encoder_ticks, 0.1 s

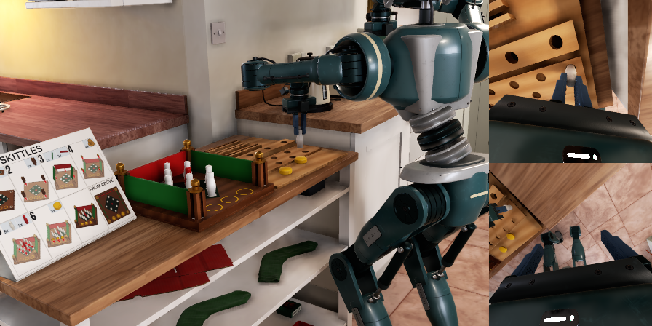R joints 120 41 -93 108 -63 98 -112, 389 -150 1048, 0 0 -100, 0 -100 0, 110. L joints 83 33 -93 94 -96 84 55, 479 126 806, 0 0 -100, -12 -99 0, 15. Torso joints 307. Base. Camera -1144 1167 1295, 85 -43 -30, -46 -89 -4
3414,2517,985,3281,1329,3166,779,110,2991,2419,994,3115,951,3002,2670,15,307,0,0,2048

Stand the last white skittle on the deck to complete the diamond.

3414,2517,985,3281,1329,3166,779,110,3008,2422,1005,3121,966,3021,2671,10,307,0,0,2048
